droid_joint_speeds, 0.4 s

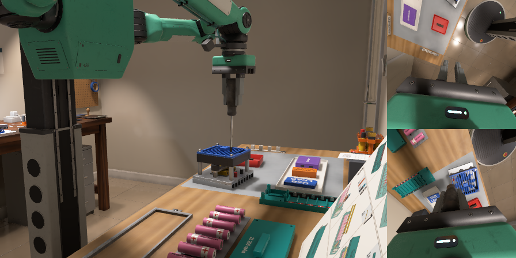R joints 99 14 -109 91 -81 73 0, 576 10 247, -1 0 -100, -96 27 1, 29. L joints 95 72 -70 127 107 -108 -16, 415 340 442, 0 -1 -100, -96 -27 0, 18. Torso joints 790. Base. Camera 877 -852 309, -43 89 -15, 90 44 -1

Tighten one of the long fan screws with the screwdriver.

[-0.06, 0.04, 0.09, 0.03, -0.07, 0.06, -2.19, 1.00, 0.00, 0.00, 0.00, 0.00, 0.00, 0.00, 0.00, 0.84, -0.002, 0.000, 0.000, 0.000]
